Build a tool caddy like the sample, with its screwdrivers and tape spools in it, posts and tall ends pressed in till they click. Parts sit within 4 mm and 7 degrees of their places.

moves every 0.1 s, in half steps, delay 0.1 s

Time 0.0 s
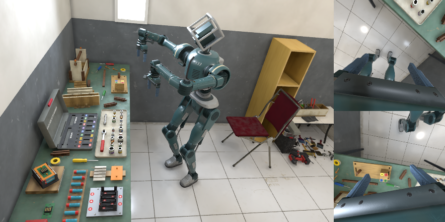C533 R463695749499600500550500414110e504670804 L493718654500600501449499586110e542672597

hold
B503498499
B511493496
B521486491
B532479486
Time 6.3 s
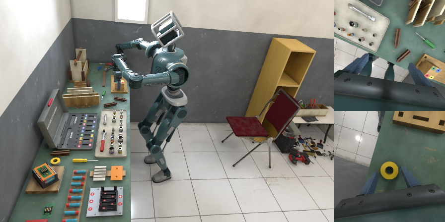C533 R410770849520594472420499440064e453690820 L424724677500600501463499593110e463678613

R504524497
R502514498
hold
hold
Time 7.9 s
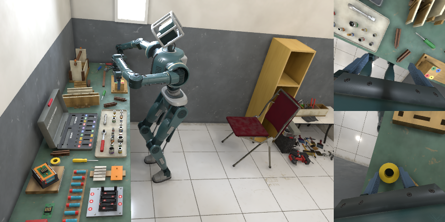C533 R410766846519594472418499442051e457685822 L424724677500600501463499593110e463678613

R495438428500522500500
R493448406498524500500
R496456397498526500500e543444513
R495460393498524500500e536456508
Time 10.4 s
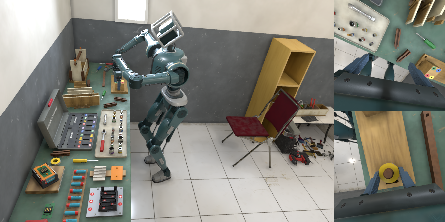C533 R408765798505594466401499483051e465671826 L424724677500600501463499593110e463678613

R500522500
R500510500
hold
hold
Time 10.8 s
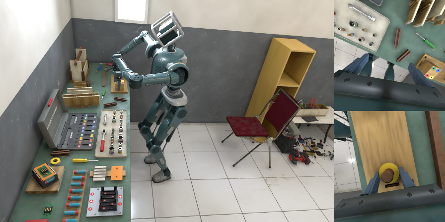C533 R408769798505594466401499484051e464672826 L424724677500600501463499593110e463678613

R500500500
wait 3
R500500500500500500510
hold
hold
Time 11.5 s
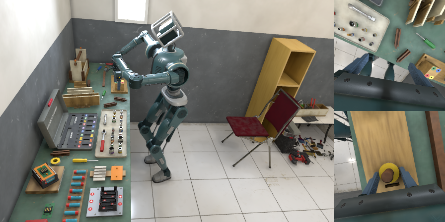C533 R408769798505594466401499483061e464672826 L424724677500600501463499593110e463678613

hold
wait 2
R500486502 L505492485
R499468506 L514482467
R497446509 L525478437
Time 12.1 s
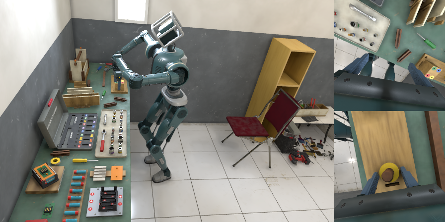C533 R408766799504594466401499484061e465670826 L425723674500600501463499593110e465678610

R498432511 L535482410
R497420507 L540484395
R494414499 L542488393
R486412480 L542490393
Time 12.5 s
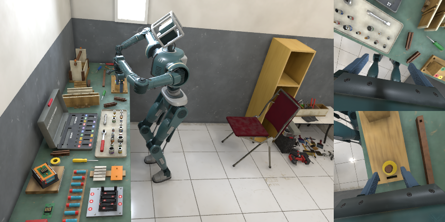C533 R407750800504594466401499483061e470663826 L433719654499600501464499593110e477678593

R477412461 L542492393e580496427
R467418443 L542492393e584494434
R462424434 L542492393e587498442
R460432426 L542494393e588502450
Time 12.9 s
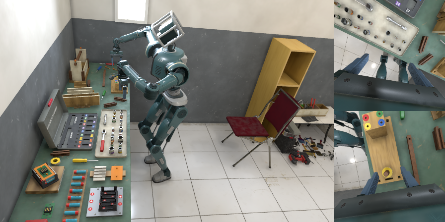C533 R401733789505594466401499483061e469663826 L442717631499600501464499593110e495677579

R460436422 L542494393e590500457
R457442418 L542494393e589498464
R457444418 L542492393
R457444420 L540492393
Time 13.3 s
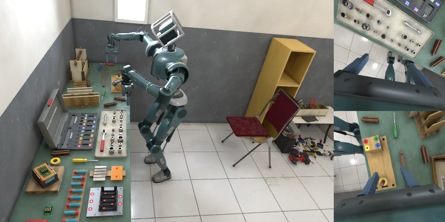C533 R393720773505594466401499483061e457678823 L450716609499600501464499593110e514677571

R460442426 L540492393
R472452446 L542492393500498500500
R486464468 L542490393
R496480487 L542486397
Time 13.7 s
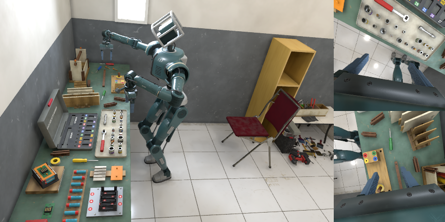C533 R387710761505594466401499483061e444689814 L459714586499600501463498593110e531677569

L537482402
L527480426
L518482452
L508488478
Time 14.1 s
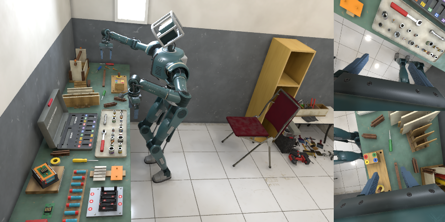C533 R387709761505594466401499483061e443689813 L465710570499600501463498593110e538677569

L503494493
hold
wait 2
B500501500
B501503500
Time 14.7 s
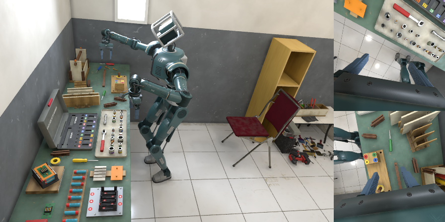C533 R387709761505594466401499483061e443689813 L466710569499600501463499593110e538677569

B502505500
B502508500
B503510500
B504512500
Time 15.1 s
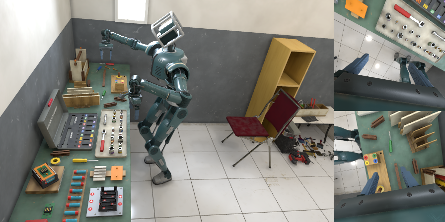C533 R387709758505594466401499483061e443689810 L466710567499600501463499593110e538677566

B504514500
B505516500
B506518500
R500500500 B506520500
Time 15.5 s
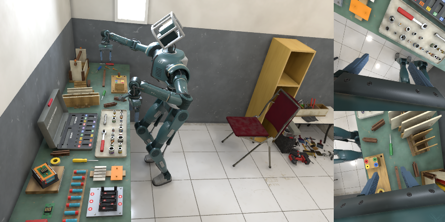C533 R388709752505594466401499483061e444689803 L466710560499600501463499593110e539677559

B506522500
B507524500
B508526500
B509528500
